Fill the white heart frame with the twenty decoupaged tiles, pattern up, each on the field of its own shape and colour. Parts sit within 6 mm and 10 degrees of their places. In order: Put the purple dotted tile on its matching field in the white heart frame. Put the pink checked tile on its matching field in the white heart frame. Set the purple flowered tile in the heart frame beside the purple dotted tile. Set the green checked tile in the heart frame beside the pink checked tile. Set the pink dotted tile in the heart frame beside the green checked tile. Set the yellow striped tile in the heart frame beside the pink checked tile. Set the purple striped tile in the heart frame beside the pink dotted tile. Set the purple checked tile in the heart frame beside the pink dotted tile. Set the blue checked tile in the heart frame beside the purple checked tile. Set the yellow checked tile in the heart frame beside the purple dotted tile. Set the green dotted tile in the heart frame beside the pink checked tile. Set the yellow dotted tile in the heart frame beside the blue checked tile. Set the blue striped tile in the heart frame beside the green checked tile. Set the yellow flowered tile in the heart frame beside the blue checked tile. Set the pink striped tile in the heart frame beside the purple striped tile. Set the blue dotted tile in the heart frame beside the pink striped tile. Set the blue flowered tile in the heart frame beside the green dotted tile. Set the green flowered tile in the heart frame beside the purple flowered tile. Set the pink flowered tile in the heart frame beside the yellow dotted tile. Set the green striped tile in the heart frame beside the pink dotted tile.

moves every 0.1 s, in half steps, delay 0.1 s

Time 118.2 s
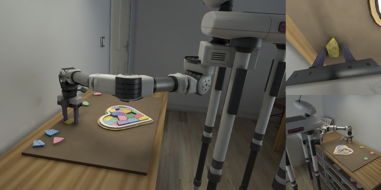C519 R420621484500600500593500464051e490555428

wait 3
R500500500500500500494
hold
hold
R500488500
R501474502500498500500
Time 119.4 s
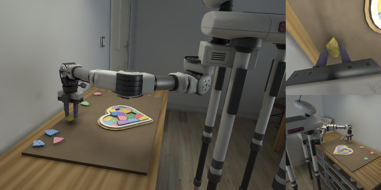C519 R421614484500600500597500474036e491551427

R538484512500422500500
R542490514501414502500
R544496513501410502500e516492481
R544500513500408500500
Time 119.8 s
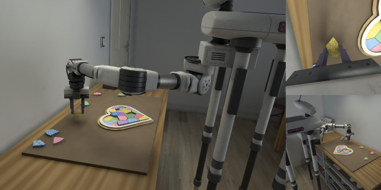C519 R429611486500600500596500528036e494547424

R542500514502408499500
R542500514500410500500
R544500513500410500500
R544500513501410502500
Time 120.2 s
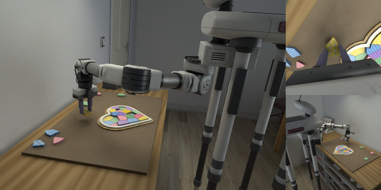C519 R439610489501600501558499581036e497545421

R544500513501408502500
R542500514500408500500
R542500514502410499500
R543500516502410499500
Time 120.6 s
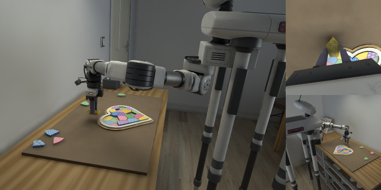C519 R448610492500600501496499600036e500540419

R544502513500408500500
R542504514500410500500
R538508512500418500500
R534514510500428500500
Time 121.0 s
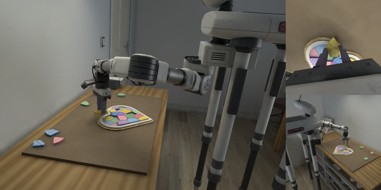C519 R457611495500600501435499576036e502535419

R526516506500446500500
R519516506500462500500
R511512505502478499500
R504508502500490500500
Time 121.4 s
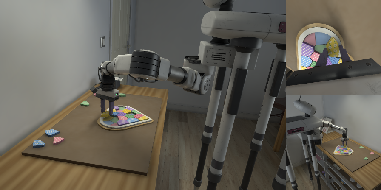C519 R463614496500600501410500543036e503533419

R500504500500496500500
R500502500
hold
hold
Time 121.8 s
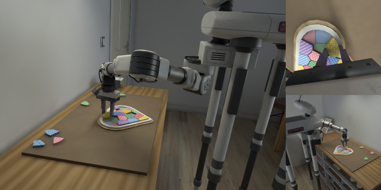C519 R464615497500600501408500539036e503533419

hold
R503502500
R504502499503500500500
R506504498
R503506498
R500510500
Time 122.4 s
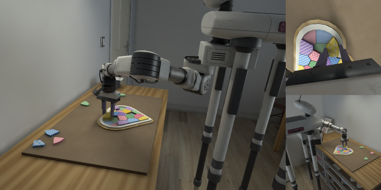C519 R464616496500600502408499539036e504533418

R500512500
R500510500
R500510503
R498508504500502500510
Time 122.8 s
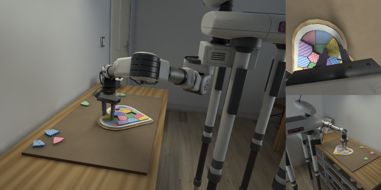C519 R465618496500600502408499539036e503534418

R500506503500502500508
hold
R500500500
hold
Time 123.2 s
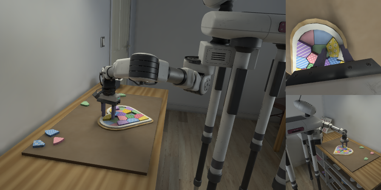C519 R464619497500600502408499540044e503535418

hold
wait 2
R500490500
R498478497500500500510
R488470484500502500500
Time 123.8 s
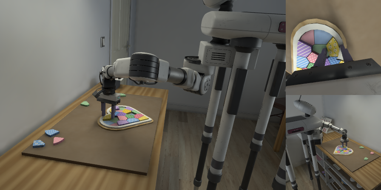C519 R464618497500600502408499540044e503535418

R474470467
R456476445500502500500
R444482425499504498500e525510473
R430488410499504498500
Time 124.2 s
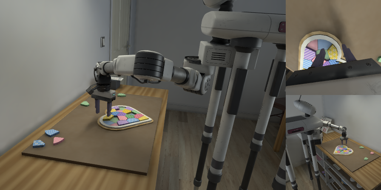C519 R457612488500600502409499541054e506533416

R425494402500504500500
R422498398500506500500
R422500398498506501500
R422504398498504501500
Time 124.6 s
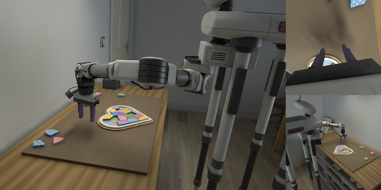C519 R441611468501600503411500545054e510536411

R423508400497504500500
R430516410497504500500
R440522423498504501500
R455526441
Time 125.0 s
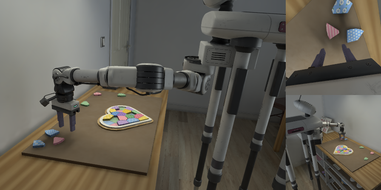C519 R425613448501600502412500547054e508541412

R468526459498502501500
R481522477
R490516490
hold
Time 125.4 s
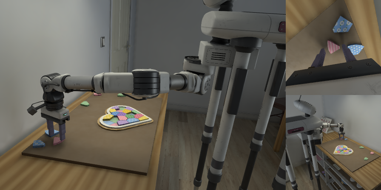C519 R419618440501600501413500549054e504547413

R497502500
hold
hold
hold
R500504500
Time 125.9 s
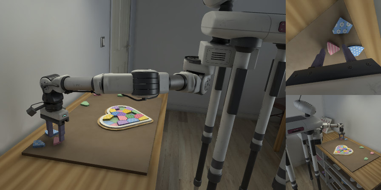C519 R419619440500600501413500548054e504547413

R500510500
R498514501
R498514501500500500480
hold
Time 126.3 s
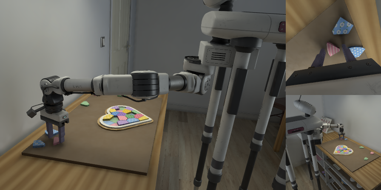C519 R419621440500600501413500548054e504548414

R501504502
hold
hold
hold
R500488500500500500494
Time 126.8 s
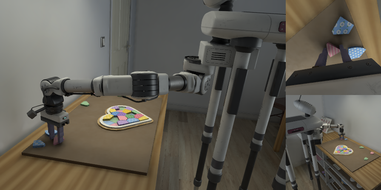C519 R419621440500600501413500548039e504548414

R503474500
R514462510500508500500
R529460523500518500500
R551466540500530500500
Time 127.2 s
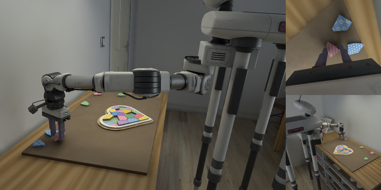C519 R421616441500600501415500552039e505545413

R567476553502540499500
R580484563502548499500e540484474
R589492569502554499500e535490477
R594496573500556497500e532492479
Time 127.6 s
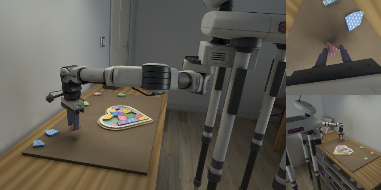C519 R436611453500600501434499575039e512540408

R594500573500556497500
R594502576502556499500
R592506574502554499500
R585510567502550499500
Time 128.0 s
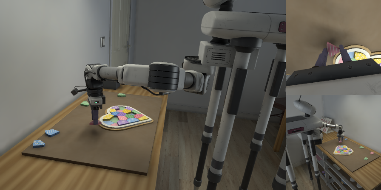C519 R456611468500600501470499595039e518538405

R574514558502544499500
R555518546502534499500
R538516532500524500500
R523512518499514498500
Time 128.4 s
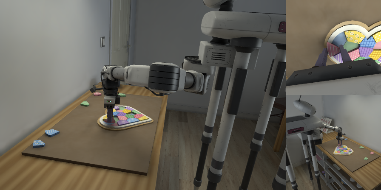C519 R471614480501600501500499600039e518539405

R511508509500506500500
R505506504
hold
hold
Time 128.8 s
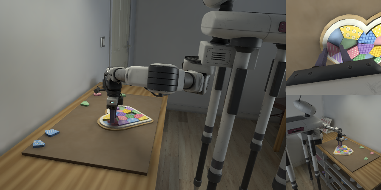C519 R473616481501600501503499600039e518539405

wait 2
R498500501500502500500
R498502501
R498504501500502503500
R498508501
R500508500
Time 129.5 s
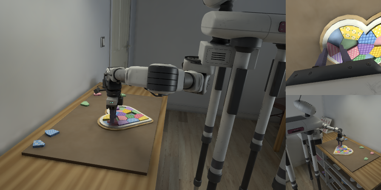C519 R472616481500600501504499600039e517540405

R500510500
R502510499
R505508497
R505506494500500500510
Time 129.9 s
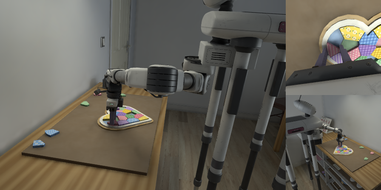C519 R472618481500600501504499600039e517540405

R504504495500498500508
R502504499
R500502500500500500500
hold
